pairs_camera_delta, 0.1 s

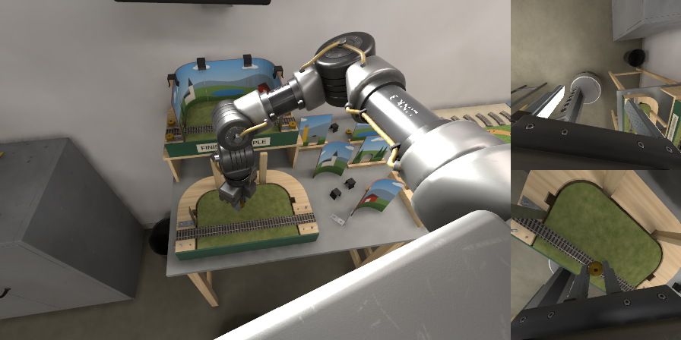R -43 94 710, 0 62 78, 52 -67 53, 24. L -478 145 227, 0 61 79, 21 -77 60, 110. Base. Head -23 52. Camera 766, 0 -62 -79

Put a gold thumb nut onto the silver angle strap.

R: position x=-47 y=-5 z=-16 rotation rx=+0.0 ry=-15.8 rz=-19.4 grip=-24 | L: position x=+0 y=+0 z=+0 | base forward=+0 left=+0 turn_left=+0.0 | head pan=+0.1 tilt=+0.0
